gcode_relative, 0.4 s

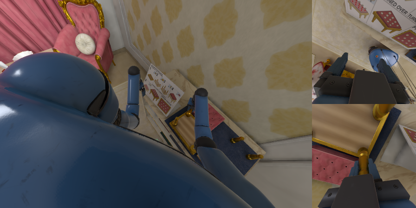R 556 13 147, -1 -1 -100, -17 98 -1, 28. L 426 448 200, 0 0 -100, 0 -100 0, 94. Base. Camera 83 37 916, 40 28 -87, 57 -82 0

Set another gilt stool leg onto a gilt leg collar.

T1 G91 G1 X0.8 Y-3.9 Z0.0 A0.0 B0.0 C0.0 S0.0
M100 (base) -0.1 0.1 0.0
